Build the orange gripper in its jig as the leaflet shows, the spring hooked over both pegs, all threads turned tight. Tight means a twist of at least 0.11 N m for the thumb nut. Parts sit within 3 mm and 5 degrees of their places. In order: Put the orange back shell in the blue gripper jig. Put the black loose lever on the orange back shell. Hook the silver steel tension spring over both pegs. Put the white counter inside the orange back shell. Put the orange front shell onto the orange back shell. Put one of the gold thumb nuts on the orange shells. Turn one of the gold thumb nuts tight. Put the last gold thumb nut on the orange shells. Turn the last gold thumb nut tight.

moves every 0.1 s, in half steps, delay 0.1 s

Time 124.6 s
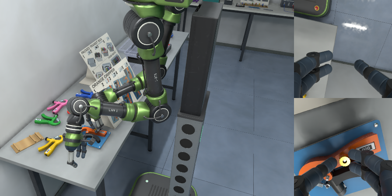C535 R431748524503600500586498449017t500482645i512516646m488516647e515671561 L433705429501600501479502402033t500526646i512476646m488476646e515672474

hold
hold
hold
Rt500504500i500495500m500495500
hold
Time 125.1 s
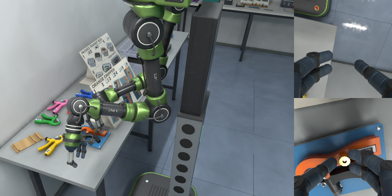C535 R431748524502600499587498451017t500482645i512516646m488516647e515671561 L433705429501600501479502402033t500526646i512476646m488476646e515672474

Rt500504500m500495500
Rt500505500i500495500m500494500
Rt500503499i500498499m500497499
Rt500507497i500494498m500494497
Rt500511494i500491495m500491495
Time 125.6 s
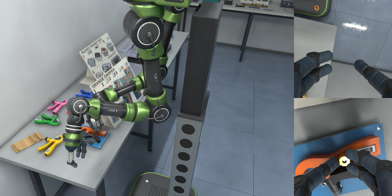C535 R431748524502600499587498451007t500487645i512512646m488511646e515671561 L433705429501600501479502402033t500526646i512476646m488476646e515672474

Rt500512495i500490496m500490496
R503498501498508501500t500512495i500490496m500490496
R503498501499522503500
R503498503501554502500
R503498503500590500500
